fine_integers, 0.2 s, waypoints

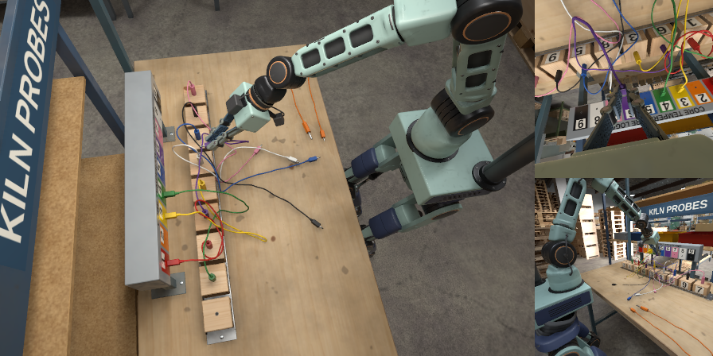R 643 -64 236, 64 4 -77, -6 100 0, 12. Base. Camera 614 405 1008, -11 -40 -91, -98 17 4
64321,-6377,23555,-661,24508,290,1191,0,0,0

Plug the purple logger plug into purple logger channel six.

69426,-6136,22130,15,24433,6,0,-13,-1,1
